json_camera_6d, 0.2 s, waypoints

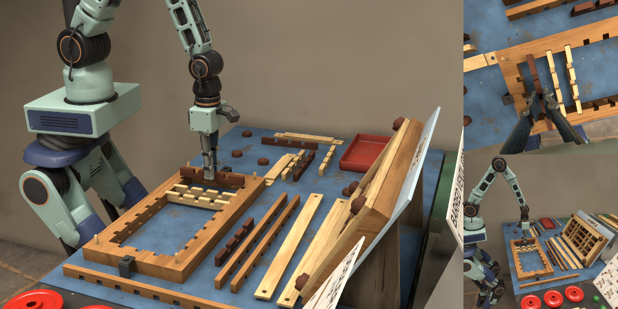R -54 43 1445, 3 92 39, -41 36 -84, 11. Base. Camera 658, -3 -92 -38
{"arm": {"position": [-0.054, 0.043, 1.445], "rotation": [0.911, 0.134, -0.389, -0.411, 0.363, -0.836], "gripper": 0.011}, "base": [0.000, 0.000, 0.000]}

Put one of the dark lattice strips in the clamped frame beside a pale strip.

{"arm": {"position": [-0.053, 0.043, 1.446], "rotation": [0.911, 0.134, -0.390, -0.411, 0.363, -0.836], "gripper": 0.000}, "base": [0.000, 0.000, 0.000]}
